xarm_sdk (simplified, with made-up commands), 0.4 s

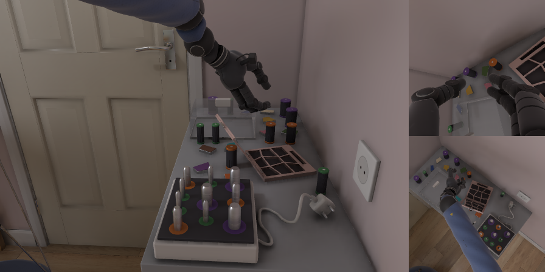R 993 128 149, 68 34 -65, -25 -72 -64, 46, tips 0 -35 177, 15 33 178, -15 33 178. Base. Camera 833 -799 441, -2 91 -41, 100 0 -3
arm.set_servo_cartesian([992.7, 128.0, 148.6, -135.3, -24.1, -41.4])
arm.set_gripper_position(255)
arm.move_thumb(0.0, -34.8, 176.6)
arm.move_index(15.2, 33.5, 178.1)
arm.move_middle(-15.2, 33.4, 178.1)
base.move(0.0, 0.0, 0.0)

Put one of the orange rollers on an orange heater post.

arm.set_servo_cartesian([1039.8, 115.3, 133.7, -152.6, -46.6, -19.5])
arm.set_gripper_position(258)
arm.move_thumb(0.0, -35.2, 176.8)
arm.move_index(15.2, 33.8, 178.2)
arm.move_middle(-15.2, 33.8, 178.2)
base.move(-0.1, 0.0, 0.0)
